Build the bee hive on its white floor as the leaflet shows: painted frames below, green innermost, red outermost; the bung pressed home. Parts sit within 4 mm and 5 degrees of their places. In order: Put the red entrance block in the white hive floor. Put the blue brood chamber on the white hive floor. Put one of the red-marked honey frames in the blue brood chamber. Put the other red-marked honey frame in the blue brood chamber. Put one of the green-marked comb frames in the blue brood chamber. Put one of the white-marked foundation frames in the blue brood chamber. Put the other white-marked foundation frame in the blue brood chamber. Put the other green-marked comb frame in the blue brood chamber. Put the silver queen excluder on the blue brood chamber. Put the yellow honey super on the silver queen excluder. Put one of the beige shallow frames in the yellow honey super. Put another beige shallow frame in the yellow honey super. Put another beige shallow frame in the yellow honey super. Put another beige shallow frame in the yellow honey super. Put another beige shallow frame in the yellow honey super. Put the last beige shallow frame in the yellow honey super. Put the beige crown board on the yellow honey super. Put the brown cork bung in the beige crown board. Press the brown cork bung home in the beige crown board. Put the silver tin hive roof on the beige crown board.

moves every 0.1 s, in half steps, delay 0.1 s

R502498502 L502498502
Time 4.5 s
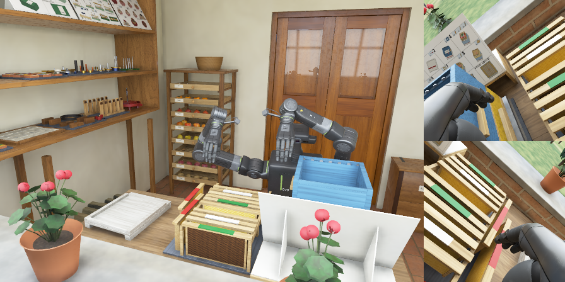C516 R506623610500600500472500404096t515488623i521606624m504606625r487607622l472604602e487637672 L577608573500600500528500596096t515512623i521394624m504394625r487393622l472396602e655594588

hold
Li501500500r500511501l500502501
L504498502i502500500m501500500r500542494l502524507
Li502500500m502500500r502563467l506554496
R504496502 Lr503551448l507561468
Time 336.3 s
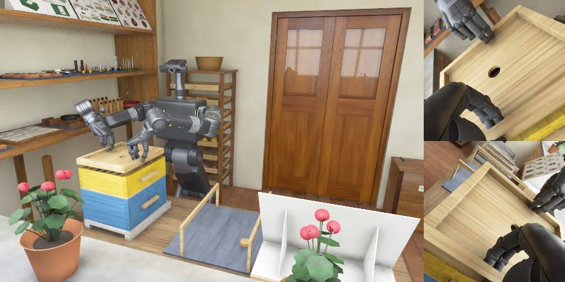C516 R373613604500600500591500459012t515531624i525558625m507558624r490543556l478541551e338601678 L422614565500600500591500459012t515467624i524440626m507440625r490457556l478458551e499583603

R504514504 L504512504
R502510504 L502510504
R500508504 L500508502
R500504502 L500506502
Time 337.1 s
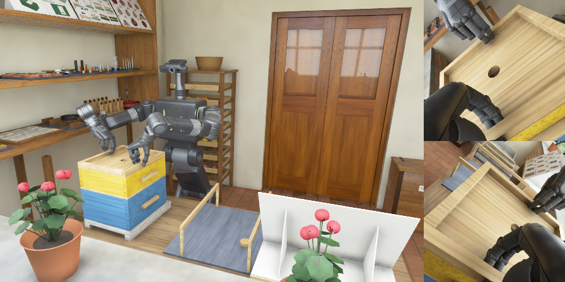C516 R374617604500600500591500459012t515531624i525558625m507558625r490543556l478541551e338603679 L423617565500600500591500458012t515467624i524440626m507440625r490457556l478458551e499585603

Rt501509498i499496499m499496499 L500502502t501491498i499505499m499505499
Rt500499500i500501500m501500500 Lt500501500i500499500m501500500
Rt500499500i500502500m501501500 Lt500501500m501499500
Rt500499500i500502500m501502500 L502504502t500501500i500498500m501498500
Rt500499500i500503500m500503500 Lt500501500i500497500m500497500
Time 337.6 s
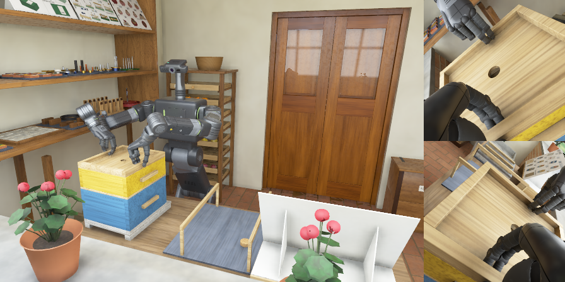C516 R374617604500600500591500459017t515528625i525559625m507560625r490543556l478541551e338603678 L423617565500600500591500458016t515470624i524439625m507438625r490457556l478458551e499585603

R500502502t500496500i500508500m500506500r500499501l500499501 Lt500505500i500493500m500494500r500501501l500501501
Rt500490499i501515500m499511500r500499502l501498503 Lt500510500i500487500m499488500r500503503l501502504
Rt500493500i500516500m499511500r500500505l501498505 Lt500508500i500486500m499487500r500502506l500501503
Rt500497500i499514500m499509500r500499504 Li500488500m499489500r500501504l501502505
Ri497508500m499506500r500499507 Lt500501500i500492500r500500503l500500503
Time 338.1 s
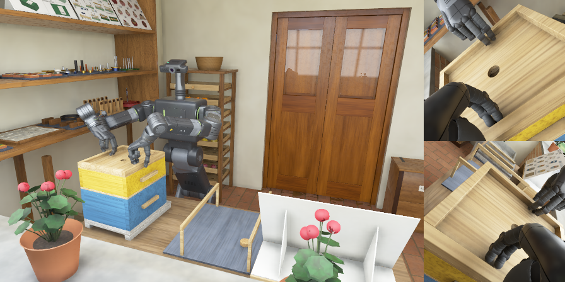C516 R374617604500600500591500459036t515521624i525573625m506571625r490542559l479539555e338603679 L423617565500600500591501458036t515478624i524428625m506427625r490460560l478459554e499585603

Rl500500502 Lr500500502l500500503
Ri498501500m500502501r500499504 Lr500500502l500500502
R500502502i499500500r500500502l500500502 Li500499501m500500501r500500502
Ri500498501m500500501 Li500500501m500501501r500500502
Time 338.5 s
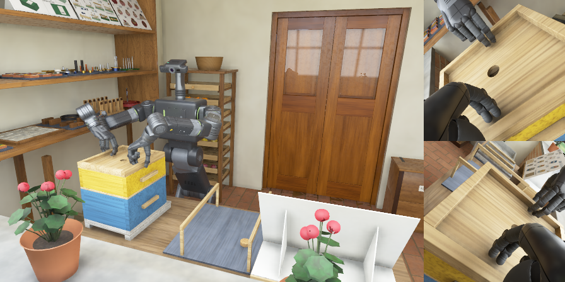C516 R374617604500600500591500459039t515521624i522577625m506574625r490540566l478539558e338603679 L423617565499600500591501458040t515479624i523424625m506423625r490460564l478460558e499585603

Ri500497501m500500501l501500502 Li500501501m500502501r500500502l501500501
R500500502i501496501 Li500502501m500503501r500500502
R500492502i501496500m501499501 L500492502i500503500m500503500
R500480502i501495500 L502480502m500503500l500501501
R500462502 L502462502i500503500m500503500
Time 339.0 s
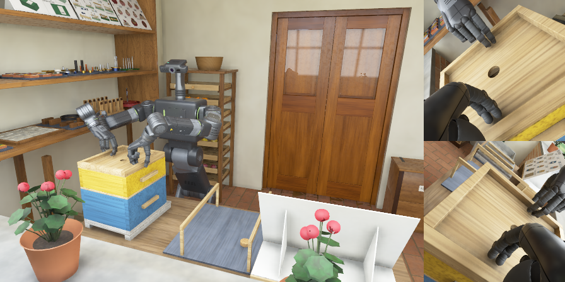C516 R374616604500600500591500459037t515521624i523574626m506574626r490541566l479539559e338602678 L423617565500600500591500458037t515479624i523426626m506426626r490460566l479460559e498584603

R502448504m500499499 L502450504i500502500
R502450504 L502452504
R502464504 L500462504
R500480502 L500478502
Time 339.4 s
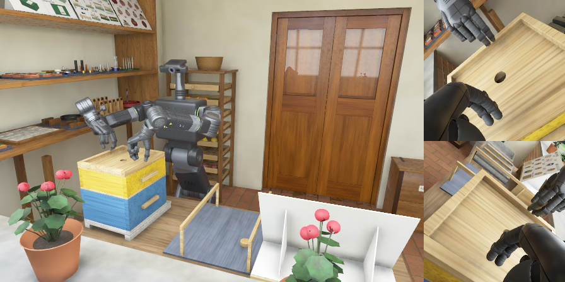C516 R374608604500600500591500458036t515521624i523572626m507572625r490541566l479539559e339598676 L423609565500600500591500458035t515479625i523428626m506428626r490460566l478461560e497580603

L500490502
hold
R502498502
hold
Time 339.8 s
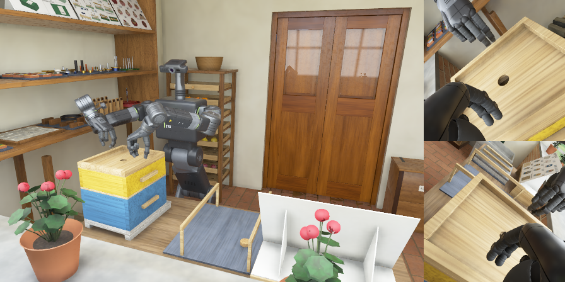C516 R374607604500600500591500459036t515521624i523572626m507572625r490541566l479539559e339597676 L423607565500600500591500458035t515479625i523428626m506428626r490460566l478461560e497580603

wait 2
R502498504 L502498504
hold
R502496504
hold
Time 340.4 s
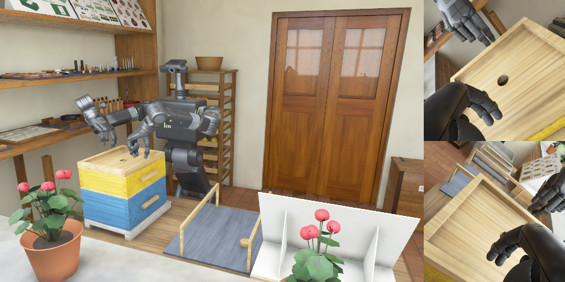C516 R374607604500600500591500459036t515521624i523572626m507572625r490541566l479539559e339597676 L423607565500600500591500458035t515479625i523428626m506428626r490460566l478461560e497580603

hold
R493498509 L510498499500496500500t500505500i500495500m500495500
R482496516 L522498496498490500500t500509500i500490500m500490500
R459492529500502500500 L541498489498482498500e548500501
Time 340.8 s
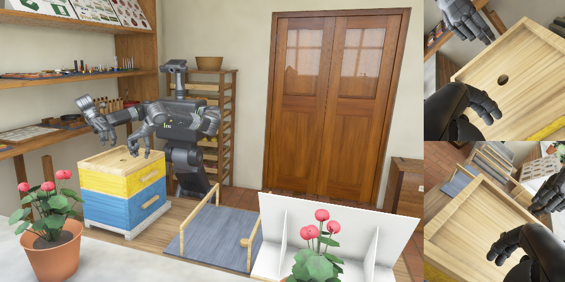C516 R373607605500600500591500459036t515521624i523572626m507572625r490541566l479539559e338597677 L425607565500600500592500461044t515483625i523424626m506424626r490460566l478461560e499580603

R440488541500504500500 L559498485496474498500e566498499
R423486553 L576498479494468499500e585498505
R412486560500504500500 L586500476494462497500e594504512
R406486563500504500500 L592508474494460497500
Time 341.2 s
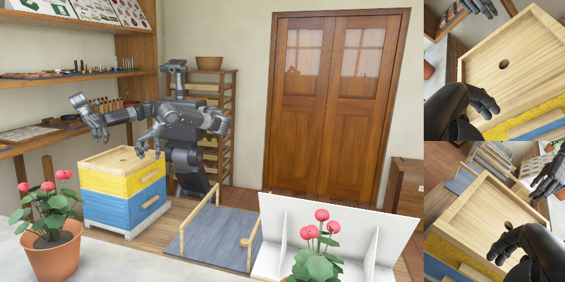C516 R359604614500600500590500456036t515521624i523572626m507572625r490541566l479539559e332597686 L438607561502600497598498480054t515487625i523419626m506419626r490460566l478461560e515580604

R404484563500506500500 L591514472494460497500
R404488561e466480560 L591526472494460497500
R404486561502504502500e469472562 L591534472492458497500
R414486558500504502500e475476549 L592540474492460497500
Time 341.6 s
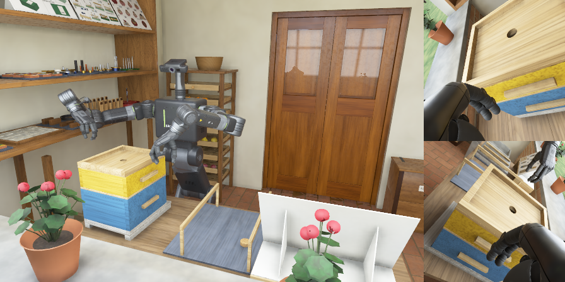C516 R340602625500600500589500454036t515521624i523572626m507572625r490541566l479539559e325594698 L455612555505600493600495508054t515487625i523419626m506419626r490460566l478461560e531583608

R427486550500504500500e484484538 L590540474492460497500
R446490536e489484527 L591540472494460497500
R464494524 L591542472494460497500
R485496512500502502500 L591542472494460497500e556506534
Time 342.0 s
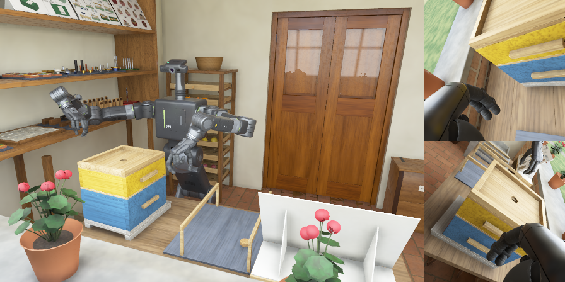C516 R328600633501600500588499452036t515521624i523571626m507572625r490541566l479539559e322591704 L473620549510599490594494534054t515487625i523419626m506419626r490460566l478461560e544586614

L589542472494460497500
L591542472492460497500
L591542472492460497500
R500498502 L591540472492460497500
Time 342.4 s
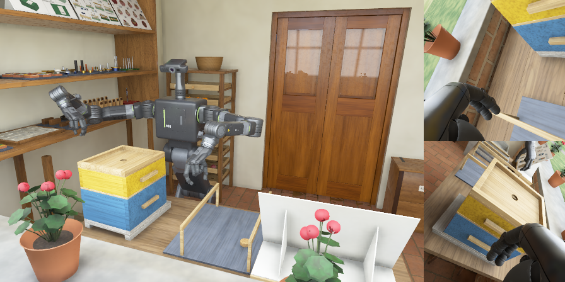C516 R328600633500600500587500451036t515521624i523572626m507572625r490541566l479539559e322591705 L491628544514598489581495558054t515487625i523419626m506419626r490460566l478461560e554587621

L591540472494458497500
L589540472494460497500
L589540472491460495500
L589542472491460495500
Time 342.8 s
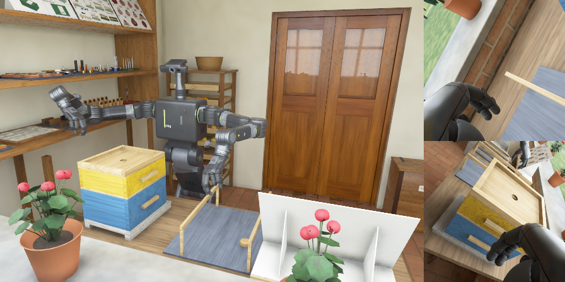C516 R328600633500600500587500451036t515521624i523572626m507572625r490541566l479539559e322591705 L508637538520597489563496578054t515487625i523419626m506419626r490460566l478461560e559589625

L587542472492460497500
L582546475494462497500
L574552478494466497500
L555564484496476496500e498510498
